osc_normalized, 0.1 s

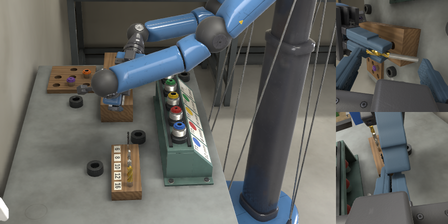R 482 -75 177, 56 72 -41, 79 -61 0, 7. L 508 -60 172, -49 -64 -59, 36 47 -81, 94. Base. Camera 1051 1127 947, -44 -72 -54, -87 50 4

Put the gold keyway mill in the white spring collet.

[0.000, 0.000, 0.000, 0.000, 0.000, 0.000, 1.00, 0.011, 0.016, 0.016, 0.000, 0.000, 0.000, -1.00, 0.000, 0.000, 0.000]
